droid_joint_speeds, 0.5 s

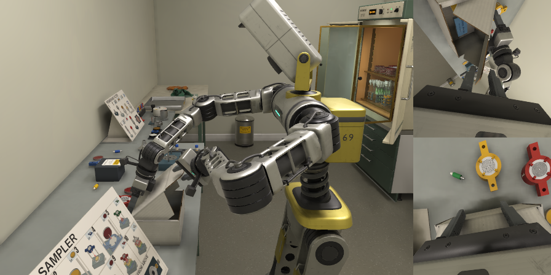R joints 83 11 -110 65 69 -56 -114, 597 -54 95, 41 1 -91, 1 -100 0, 80. L joints 80 51 -100 131 21 -34 4, 415 17 244, 53 -70 -48, 67 0 74, 30. Torso joints 482. Base. Camera 309 1047 687, 2 -95 -30, -100 -2 -1

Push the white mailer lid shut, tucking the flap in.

[0.00, 0.00, 0.00, 0.00, 0.00, -0.01, 0.00, 0.28, 0.00, -0.61, 0.05, -0.12, -0.03, -0.74, 0.23, 0.73, -0.001, 0.000, 0.000, 0.000]
